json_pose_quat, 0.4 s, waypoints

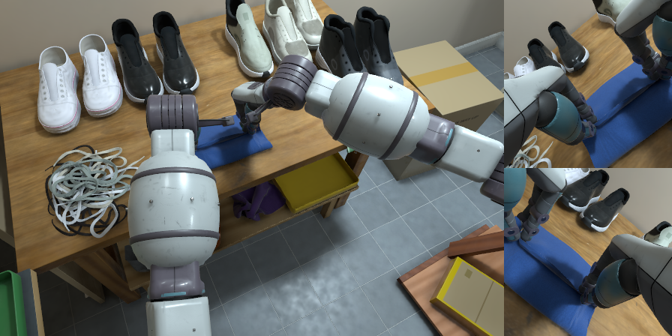R 846 -39 809, 0 0 -100, 99 17 0, 0, tips 19 48 155, 30 61 154, 5 63 155. L 847 120 819, -1 0 -100, -98 18 1, 0, tips 21 -48 153, 30 -65 156, 6 -60 154. Base. Camera 310 220 1495, 50 -25 -83, -43 -90 1
{"right": {"position": [0.846, -0.039, 0.809], "rotation": [0.002, -0.643, -0.766, 0.000], "gripper": 0.000, "thumb": [0.019, 0.048, 0.155], "index": [0.030, 0.061, 0.154], "middle": [0.005, 0.063, 0.155]}, "left": {"position": [0.847, 0.120, 0.819], "rotation": [0.002, 0.640, -0.768, -0.002], "gripper": 0.000, "thumb": [0.021, -0.048, 0.153], "index": [0.030, -0.065, 0.156], "middle": [0.006, -0.060, 0.154]}, "base": [0.000, 0.000, 0.000]}

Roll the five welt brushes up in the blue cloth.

{"right": {"position": [0.843, -0.040, 0.810], "thumb": [0.023, 0.069, 0.148], "index": [0.029, 0.051, 0.150], "middle": [0.006, 0.057, 0.152]}, "left": {"position": [0.843, 0.120, 0.819], "thumb": [0.023, -0.064, 0.148], "index": [0.029, -0.051, 0.150], "middle": [0.007, -0.056, 0.152]}}
